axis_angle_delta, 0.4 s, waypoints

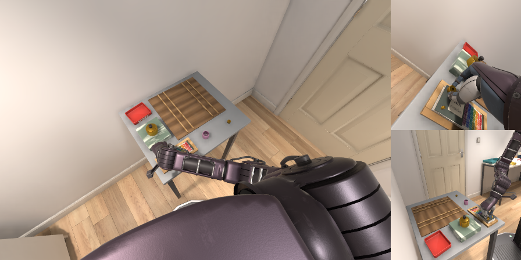R 400 23 828, -1 1 -100, 97 23 0, 6, tips 12 26 105, 13 52 106, 6 37 55, -8 35 49, -18 35 45. Base. Head -22 61. Camera 111 -25 1507, 46 -18 -87, -37 -93 0

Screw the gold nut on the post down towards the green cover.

position: 0.0 0.0 -0.1; rotation: -0.04 -0.04 1.00 7.1; gripper: 1.5; thumb: 0.1 -0.6 0.0; index: 0.0 0.7 0.0; middle: 0.0 0.0 0.2; ring: 0.0 -0.1 0.2; little: 0.0 0.0 0.1
base: 0.0 0.0 0.0
